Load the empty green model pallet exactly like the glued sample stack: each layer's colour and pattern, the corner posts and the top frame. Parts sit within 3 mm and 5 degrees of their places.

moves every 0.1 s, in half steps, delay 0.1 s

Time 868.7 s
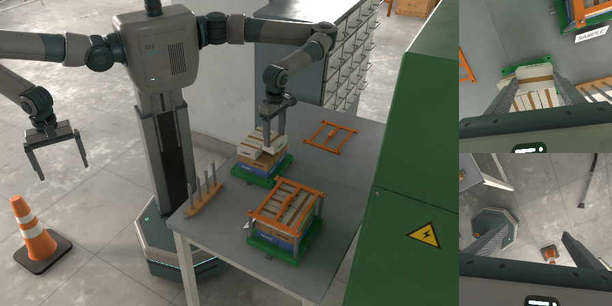C538 R352699488500600500411500455128e283599527 L527718552501600500438500422082e579642620

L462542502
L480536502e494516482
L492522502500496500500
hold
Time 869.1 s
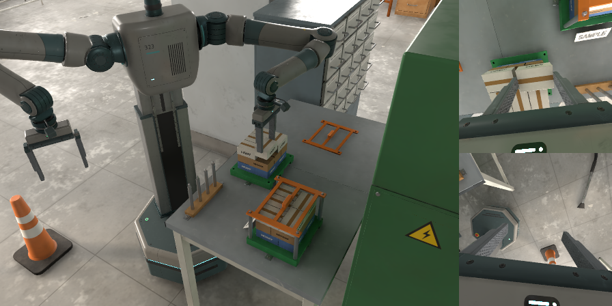C538 R352699488500600500411500455128e283599527 L521724552501600500446500416082e578646614

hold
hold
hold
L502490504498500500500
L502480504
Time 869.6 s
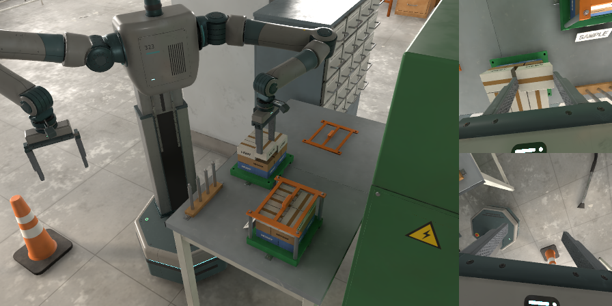C538 R352699488500600500411500455128e283599527 L521725552501600500447500415082e578646613

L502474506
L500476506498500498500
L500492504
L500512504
